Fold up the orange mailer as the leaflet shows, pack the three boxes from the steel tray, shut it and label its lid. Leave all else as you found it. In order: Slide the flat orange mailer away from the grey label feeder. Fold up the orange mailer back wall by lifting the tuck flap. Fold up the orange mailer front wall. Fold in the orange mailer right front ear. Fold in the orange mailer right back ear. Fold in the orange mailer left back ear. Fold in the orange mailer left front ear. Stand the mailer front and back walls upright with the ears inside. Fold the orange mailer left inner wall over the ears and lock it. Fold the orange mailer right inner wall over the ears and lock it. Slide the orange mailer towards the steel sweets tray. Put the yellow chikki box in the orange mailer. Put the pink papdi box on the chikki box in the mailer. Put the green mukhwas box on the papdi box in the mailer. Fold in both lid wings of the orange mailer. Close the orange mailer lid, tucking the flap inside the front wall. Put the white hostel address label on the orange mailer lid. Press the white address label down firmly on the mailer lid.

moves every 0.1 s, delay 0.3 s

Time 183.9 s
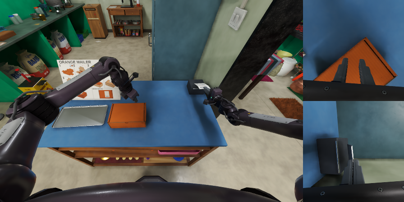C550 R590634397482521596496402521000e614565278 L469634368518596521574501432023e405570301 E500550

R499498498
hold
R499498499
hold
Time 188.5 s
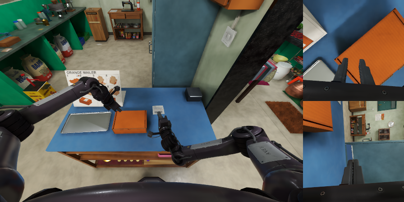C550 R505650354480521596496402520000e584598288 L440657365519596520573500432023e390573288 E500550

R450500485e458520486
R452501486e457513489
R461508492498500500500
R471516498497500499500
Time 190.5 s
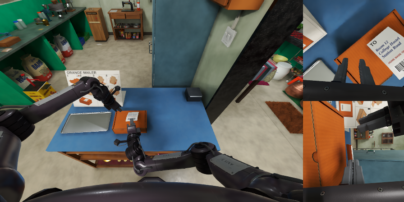C550 R464657345480525595494403525000e549613279 L442657365519596520573500432023e392574289 E500550

R500512499496500499500 L529506498500500501500
R500512499497500500500 L529505498
R501512499497500500500 L527507498
R501507499 L517516498
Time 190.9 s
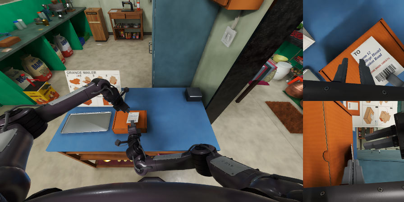C550 R464663345480530593494405530000e548614277 L455659365519596520573500432023e397577293 E500550

L506524498
L500522499
R501499499 L500516499
L501508499
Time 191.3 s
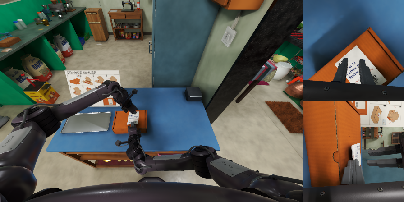C550 R464668346480534592493406533000e548615276 L465664365518596520573500432023e404580296 E500550

hold
hold
R501497498500500499513
R501494496
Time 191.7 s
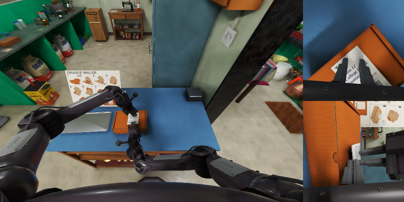C550 R464668346480534592494406533000e548615277 L465670365519596520573500432023e406583296 E500550

R502493487e502499502
R502494475e502501499
R504493463499500499500e503503495
R510490463e508503495 L499505499
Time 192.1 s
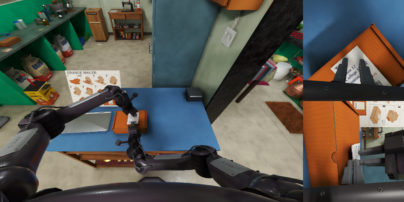C550 R464667346480534592494406534000e549615277 L465670365519596520573500432023e407583296 E500550

R523489474497501499500e521500501
R536490485494501499500e537499500
R544489492493500498500e548500490
R546489493493500498500e552501479
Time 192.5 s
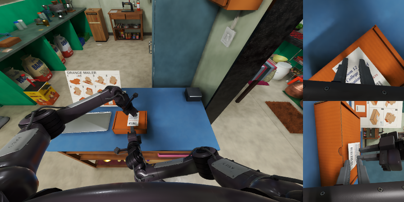C550 R466664333480535591493406534013e551616276 L465671366519596521573501432023e406583297 E500550

R546488493493500499500e550497480
R545488494493500499500
R545488494493500498500
R542489494493501498500 L499503499
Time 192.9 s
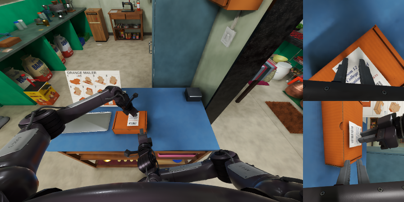C550 R483659328481545587491411544013e570616272 L465671365518596521573501432023e406583297 E500550

R525493496 L499496497e498495502
R508497499499500500500 L499490493
L500490483
L499498474
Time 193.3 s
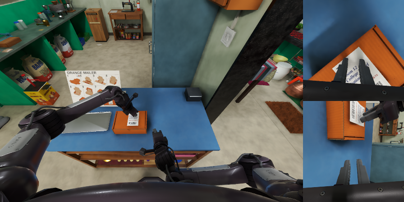C550 R503654325482555582489416554013e590609268 L465671365518596521573501432023e406583297 E500550

L500508479
L501514492
L501511499
L500505499
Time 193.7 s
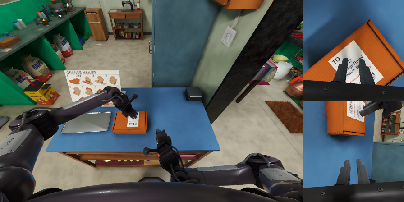C550 R505653324482556581489417555013e593608266 L465668358518596520573501432023e401582293 E500550

L500497498
L500489494
L501489482
L501497471
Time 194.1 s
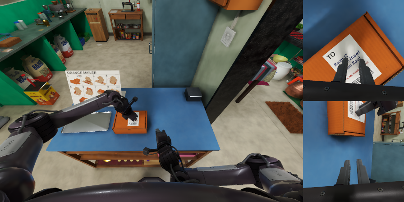C550 R505653325482556581489417555013e592608268 L465671358518596521573501432023e401583294 E500550

L500508477
L500514491
L501511500
hold
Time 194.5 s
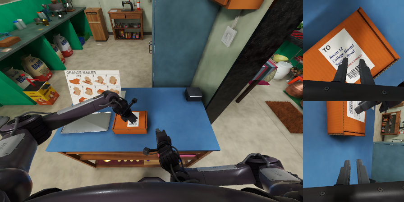C550 R505653324482556581489417555013e592608266 L465668350518596520573501432023e397583289 E500550

hold
hold
hold
R501501501
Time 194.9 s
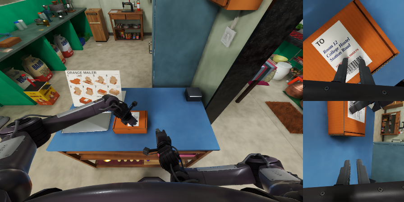C550 R505653325482556581489417555013e592608268 L465671349518596521573501432023e397584290 E500550

L501505500
hold
hold
R500500500500500500537 L498487500500499499527
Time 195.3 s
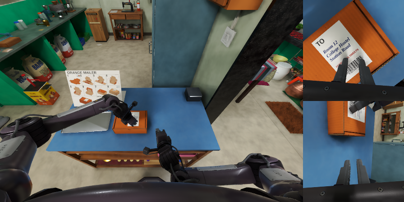C550 R505654326483556581489417555013e593608268 L465671349518596521573501432023e397584290 E500550

L493471499501498498500
L481468498504495497500e476483487
R499498497500500500500 L467477495506492496500
L459482494507490495500
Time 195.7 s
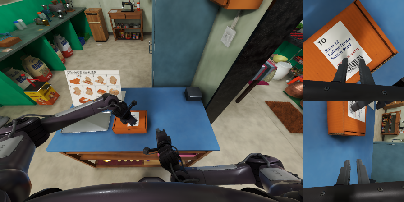C550 R505654325483556581489417555013e592608267 L464667348518596521574501433023e396583289 E500550

L456485495507489494500
L456486496508489495500
L457486496508489495500
R502500499 L458485496508489495500
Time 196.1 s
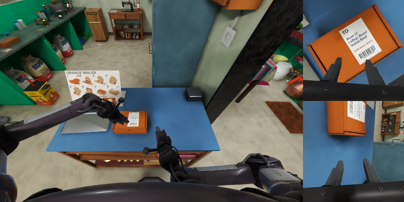C550 R505654325482556581489417555048e593608267 L450658346520593532582501443050e383577278 E500550

L460486495507490496500
L475491496504494497500
hold
L501500500
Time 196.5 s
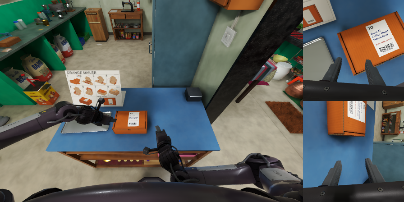C550 R505654325483556581489417555050e593608267 L431652345521586546591501458050e371568260 E500550

hold
hold
hold
R500499497
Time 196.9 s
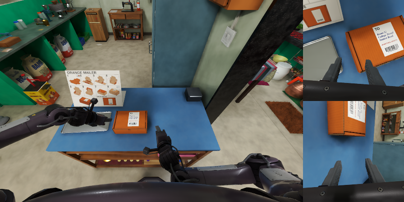C550 R505654325483556581489417555050e593608267 L426650345521585548592500461050e369564255 E500550

R500498496 L501499498
hold
hold
hold
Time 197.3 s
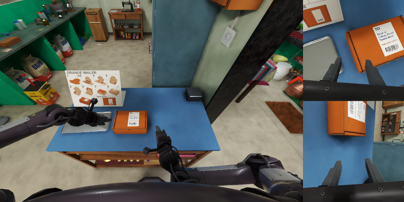C550 R505654325483556581489417555050e593608267 L426650344521585548592500461050e369564255 E500550

hold
hold
hold
hold
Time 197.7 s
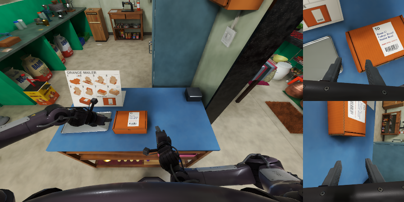C550 R505654324483556581489417555050e593608267 L426650344521585548592500461050e369564255 E500550

hold
hold
hold
hold
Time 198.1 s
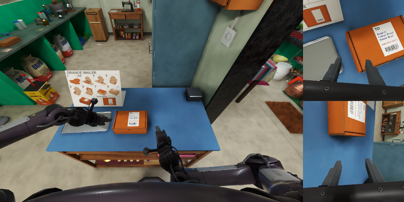C550 R505654325483556581489417555050e593608267 L426650344521585548592500461050e369564255 E500550

done
